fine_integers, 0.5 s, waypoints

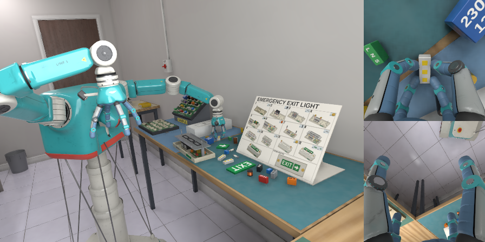R 383 -395 311, 0 1 -100, 64 77 1, 126, tips 0 -73 123, 72 0 123, 0 72 123, -72 0 123. L 596 368 15, 0 0 -100, -70 -72 0, 27, tips 0 21 124, 19 0 123, 0 -19 123, -21 0 123. Base. Camera 756 -1018 486, -26 94 -25, 97 23 -11
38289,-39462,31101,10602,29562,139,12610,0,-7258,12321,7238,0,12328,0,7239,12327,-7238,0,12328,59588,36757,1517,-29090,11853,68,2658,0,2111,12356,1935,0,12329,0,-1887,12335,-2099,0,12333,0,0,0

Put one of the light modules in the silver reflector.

38300,-39453,31100,10602,29562,138,12610,0,-7253,12323,7235,0,12329,0,7235,12329,-7235,0,12329,58329,35813,4530,-29469,10915,106,910,0,1011,11856,435,0,11629,0,-186,11535,-399,0,11533,18,2,-3
